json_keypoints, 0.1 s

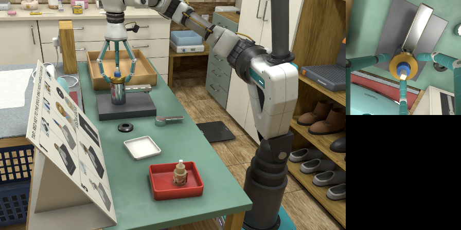R 576 -191 132, 0 0 -100, 3 100 0, 60, tips 0 -36 200, 31 18 199, -32 18 200. Base. Camera 597 908 585, -18 -86 -48, -98 18 5
{"arm": {"points": [575.8, -190.4, 252.3, 574.5, -230.9, 132.5, 577.3, -150.7, 132.2], "thumb": [0.0, -36.4, 199.6], "index": [31.1, 18.5, 199.0], "middle": [-32.2, 18.1, 199.8]}, "base": [0.0, 0.0, 0.000]}

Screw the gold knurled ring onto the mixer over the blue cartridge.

{"arm": {"points": [575.0, -190.1, 253.1, 597.4, -223.7, 133.2, 552.9, -156.8, 133.1], "index": [30.8, 18.4, 198.9], "middle": [-31.4, 17.5, 199.1]}, "base": [-0.1, 0.0, 0.000]}
